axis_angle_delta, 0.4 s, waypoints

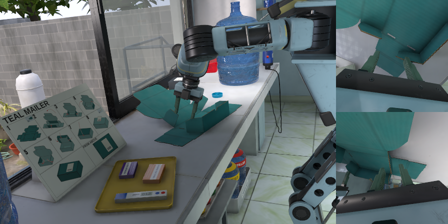R 603 -179 108, -39 33 -86, -5 -94 -34, 36. L 535 135 89, 29 0 -96, -96 2 -29, 64. Base. Camera 62 1327 524, 40 -86 -31, -92 -38 -11

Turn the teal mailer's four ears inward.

right position: -1.7 1.5 -3.0; gripper: 2.6
left position: -0.2 0.2 -0.8; rotation: 0.81 0.58 0.12 0.1; gripper: 6.5
base: 0.0 0.0 0.0
